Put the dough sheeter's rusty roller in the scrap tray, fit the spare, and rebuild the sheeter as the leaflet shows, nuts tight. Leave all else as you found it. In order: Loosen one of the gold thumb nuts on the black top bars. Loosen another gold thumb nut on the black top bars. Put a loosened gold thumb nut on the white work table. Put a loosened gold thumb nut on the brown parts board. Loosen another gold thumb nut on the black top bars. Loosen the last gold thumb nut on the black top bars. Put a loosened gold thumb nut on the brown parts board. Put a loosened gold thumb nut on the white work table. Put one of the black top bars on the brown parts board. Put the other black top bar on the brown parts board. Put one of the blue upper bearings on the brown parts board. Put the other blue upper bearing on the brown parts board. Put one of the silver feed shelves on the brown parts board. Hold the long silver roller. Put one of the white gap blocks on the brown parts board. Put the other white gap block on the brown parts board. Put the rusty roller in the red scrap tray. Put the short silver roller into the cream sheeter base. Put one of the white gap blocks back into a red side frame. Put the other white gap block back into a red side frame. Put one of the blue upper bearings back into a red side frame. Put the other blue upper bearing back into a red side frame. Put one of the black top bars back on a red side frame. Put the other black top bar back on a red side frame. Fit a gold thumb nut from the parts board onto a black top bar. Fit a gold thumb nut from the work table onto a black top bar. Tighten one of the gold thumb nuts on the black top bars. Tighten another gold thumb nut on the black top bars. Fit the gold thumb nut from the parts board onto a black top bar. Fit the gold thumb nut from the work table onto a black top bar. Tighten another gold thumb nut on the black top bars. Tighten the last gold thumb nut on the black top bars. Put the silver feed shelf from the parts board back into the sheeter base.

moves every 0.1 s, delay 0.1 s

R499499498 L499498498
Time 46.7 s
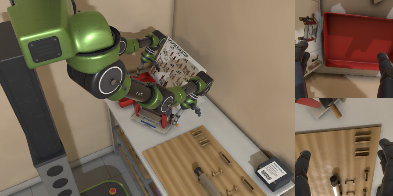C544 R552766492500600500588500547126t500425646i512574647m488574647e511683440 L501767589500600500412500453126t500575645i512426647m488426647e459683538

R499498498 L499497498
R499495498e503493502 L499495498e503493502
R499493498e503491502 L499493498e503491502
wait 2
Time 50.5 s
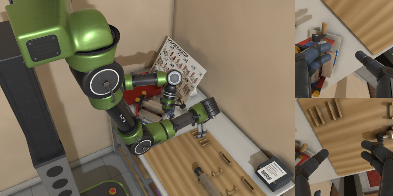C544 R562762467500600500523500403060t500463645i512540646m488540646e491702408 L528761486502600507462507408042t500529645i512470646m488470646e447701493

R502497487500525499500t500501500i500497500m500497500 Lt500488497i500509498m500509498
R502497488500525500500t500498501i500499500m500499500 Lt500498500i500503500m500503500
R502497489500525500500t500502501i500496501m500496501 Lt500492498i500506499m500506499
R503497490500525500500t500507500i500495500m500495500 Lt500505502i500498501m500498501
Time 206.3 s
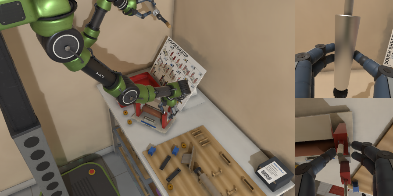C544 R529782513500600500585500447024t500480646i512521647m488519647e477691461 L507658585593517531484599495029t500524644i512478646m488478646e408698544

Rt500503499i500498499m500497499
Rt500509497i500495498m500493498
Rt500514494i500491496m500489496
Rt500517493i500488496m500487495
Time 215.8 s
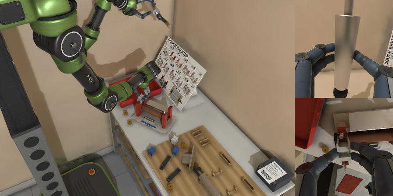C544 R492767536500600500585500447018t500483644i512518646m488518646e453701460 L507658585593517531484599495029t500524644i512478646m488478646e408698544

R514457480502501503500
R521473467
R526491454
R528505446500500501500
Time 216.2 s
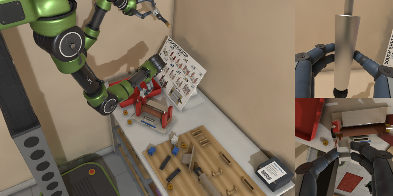C544 R497754530498600503584503446018t500483644i512518646m488518646e453701457 L507658585593517531484599494029t500524644i512478646m488478646e408698544

R527517442
R525522441
R523527440499500499500
R522529441
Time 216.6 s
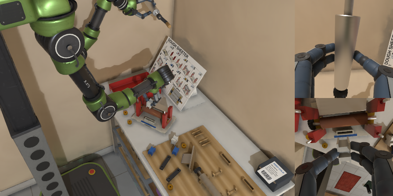C544 R506759512497600503584504446018t500483644i512518646m488518646e453703450 L507658585593517531484599495029t500524644i512478646m488478646e408698544

R522531442
R521533442498499499500
R521534443498499498500
R520536444
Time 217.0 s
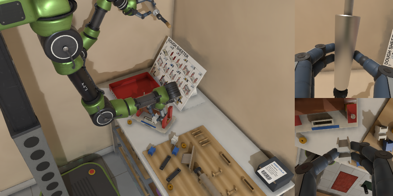C544 R514770493497600502585503447018t500483644i512518646m488518646e453704444 L507658585593517531484599495029t500524644i512478646m488478646e408698544

R519538447
R517540451499499498500
R514540461
R509539472
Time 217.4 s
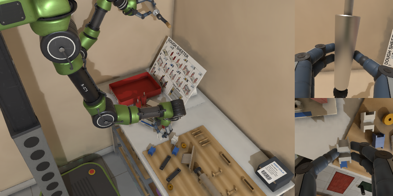C544 R520782477499600501585502447018t500483644i512518646m488518646e455703442 L507658585593517531484599495029t500524644i512478646m488478646e408698544

R505533484
R502525492499500499500
R499515497
hold
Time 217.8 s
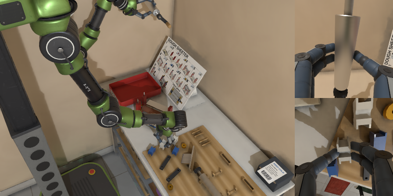C544 R522793471500600501585501448018t500483644i512518646m488518646e461702441 L507658585593517531484598495029t500524644i512478646m488478646e408698544

hold
hold
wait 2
Rt500512496m500489496
R499499501
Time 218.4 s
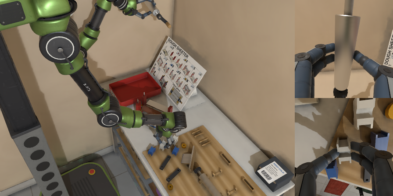C544 R522794471500600500585500448018t500483644i512518646m488518646e461702441 L507658585593517531484599495029t500524644i512478646m488478646e408698544

hold
hold
hold
R499499500500499500500t500510497i500491497m500492497
Rt500503499i500497499m500497499
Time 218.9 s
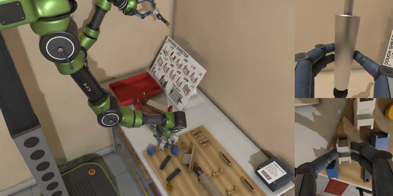C544 R522794471500600500585500448018t500483645i512518646m488518646e461702442 L507658585593517531484599495029t500524644i512478646m488478646e408698544

Rt500499500i500501500m500501500
R499497499t500498500i500502500m500502500
R499488499t500497500i500503500m500503500
R498479499500498499500t500496500i500504500m500504500
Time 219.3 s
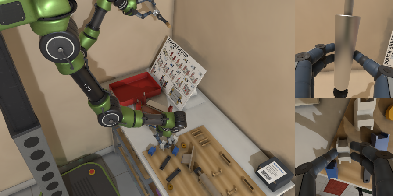C544 R522794471500600500586500448022t500481645i512519646m488519646e461702442 L507658585593517531484599495029t500524644i512478646m488478646e408698544

R497475501498493496500t500494500i500506500m500506500
R496477504496488492500i500504500m500504500
R493481507494483489500t500496500i500504500m500504500
R492483511494481487500
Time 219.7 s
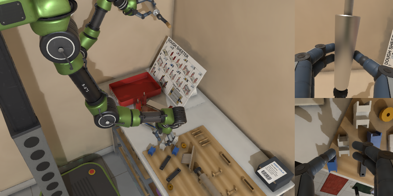C544 R522788472503600499589496454032t500475645i512524646m488524646e457703441 L507658585593517531484599495029t500524644i512478646m488478646e408698544

R489484515495480487500
R488484518496480486500t500498500i500501500
R486485520497480486500t500499500
R485485522498480486500
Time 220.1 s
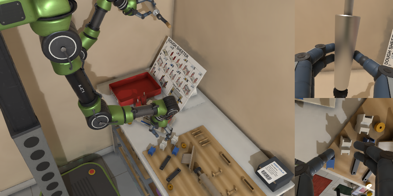C544 R520783476519598495595481474037t500473645i512526647m488526646e448705441 L507658585593517531484599495029t500524644i512478646m488478646e408698544

R483485524498480486500
R483485526499480485500t500499500i500501500m500501500
R483486527500480485500
R482486527501480486500
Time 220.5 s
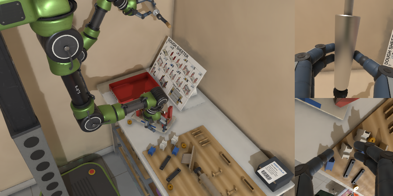C544 R515778484535594499594465496038t500472645i512527647m488527646e440706438 L507658585593517531484599495029t500524644i512478646m488478646e408698544

R482485527502480486500
R481485528502480486500
R481485528503480486500
R481485529504480486500
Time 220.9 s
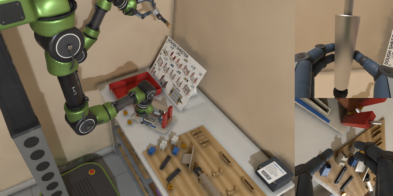C544 R510773493548587509586451516039t500471645i512527647m488527646e433707434 L507658585593517531484599495029t500524644i512478646m488478646e408698544

R482484528505480486500
R482485528506480486500t500499500i500501500m500501500
R482484527507480487500
R483485526507480487500
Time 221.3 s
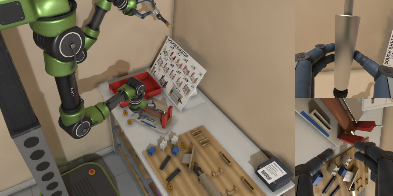C544 R505768503557578525572437531040t500471645i512528647m488528646e429706429 L507658585593517531484599495029t500524644i512478646m488478646e408698544

R483485525508480488500
R485485524508480488500t500499500i500501500m500501500
R486486522509480488500
R487487520510480489500
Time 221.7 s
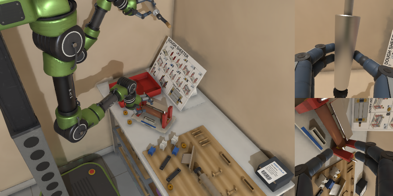C544 R500763512560567544554426539041t500470645i512528647m488528646e426706424 L507658585593517531484599495029t500524644i512478646m488478646e408698544

R489489517510480489500
R490491514511480490500
R493493510510482491500
R495495505509485493500
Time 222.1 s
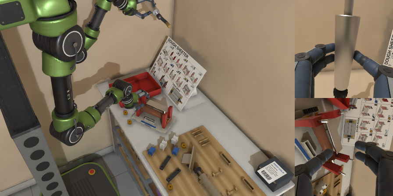C544 R496760519555554563536416541042t500470645i512529647m488529646e423705419 L507658585593517531484599495029t500524644i512478646m488478646e408698544

R497497502507489495500
R498499500505492497500
hold
hold
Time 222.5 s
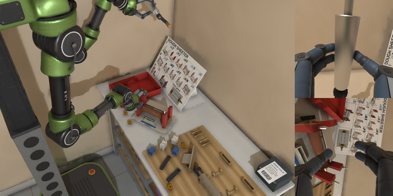C544 R495758520548545575524411538042t500470645i512529647m488529646e420704417 L507658585593517531484599495029t500524644i512478646m488478646e408698544

hold
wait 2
R499501499 L498500499
R499506499e501507501 L498505499e501507501
R499514500e501516501 L498514499e501515501
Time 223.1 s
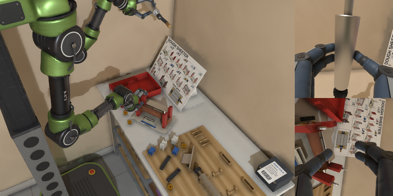C544 R495758520547544577523410537042t500470645i512529647m488529646e420704417 L507658585593517531484599495029t500524644i512478646m488478646e408698544

R499523500e501524501 L499523499e501523501
R499531500e501528501 L499530499e498528499
R499532499e501529501 L499531499e498529499
R499532499e501529501 L499531499e498529499
